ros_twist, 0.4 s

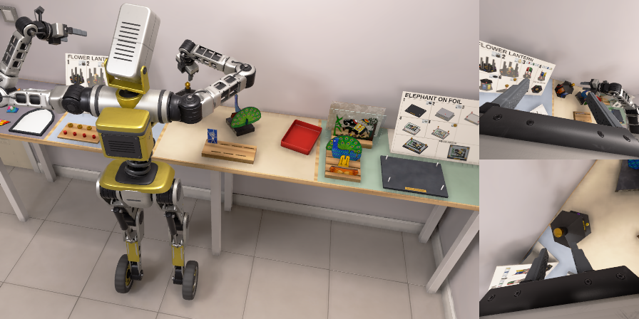R 493 -118 279, 42 15 -90, -58 -72 -39, 44. L 325 308 529, 74 -45 -51, -26 -88 40, 110. Base. Camera -1220 -496 1376, 73 5 -69, 9 -100 3

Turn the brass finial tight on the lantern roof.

right_twist: {linear: {x: -0.010, y: -0.003, z: 0.009}, angular: {x: 0.05, y: -0.09, z: 0.18}}
right_gripper: {position: 0.044}
left_twist: {linear: {x: 0.000, y: 0.000, z: 0.000}, angular: {x: 0.00, y: 0.00, z: 0.00}}
left_gripper: {position: 0.110}
cmd_vel: {linear: {x: 0.000, y: 0.000}, angular: {z: 0.000}}
